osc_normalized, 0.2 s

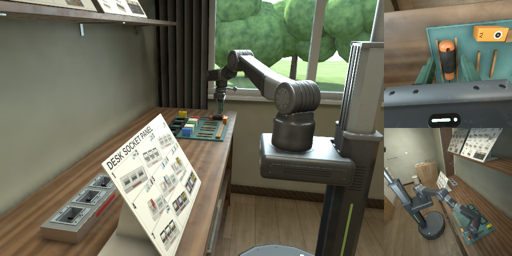R 404 -691 69, 0 1 -100, 0 100 1, 48. Base. Camera 216 1050 541, 20 -93 -32, -98 -21 0

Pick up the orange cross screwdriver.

[-0.003, -0.008, -0.009, 0.000, 0.000, 0.000, 0.13, 0.000, 0.000, 0.000]
